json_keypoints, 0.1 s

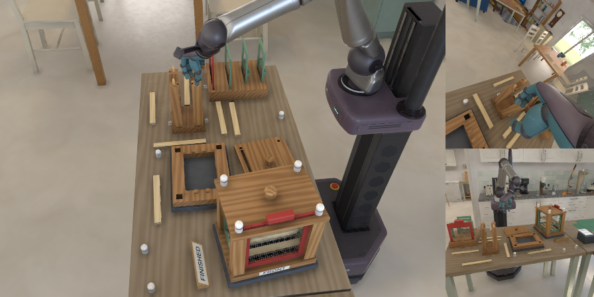R 630 4 1139, 0 0 -100, 47 -88 0, 32, tips 15 24 124, 23 70 125, 6 70 125, -10 40 66, -21 39 59. Base. Camera 643 1077 1915, -7 -69 -72, -99 10 0
{"arm": {"points": [630.1, 3.9, 1259.1, 617.4, 26.8, 1139.2, 641.7, -18.6, 1139.0], "thumb": [15.2, 23.6, 123.9], "index": [23.3, 69.8, 125.1], "middle": [6.0, 70.5, 124.9], "ring": [-10.0, 39.9, 66.5], "little": [-20.9, 39.4, 59.2]}, "base": [0.0, 0.0, 0.000]}

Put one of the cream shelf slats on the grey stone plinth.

{"arm": {"points": [657.0, -3.2, 1244.9, 649.9, 21.6, 1124.9, 664.8, -28.2, 1125.0], "thumb": [15.3, 23.3, 123.9], "index": [23.3, 70.0, 125.2], "middle": [5.9, 70.6, 124.9], "ring": [-10.4, 39.9, 65.8], "little": [-21.4, 39.4, 58.9]}}
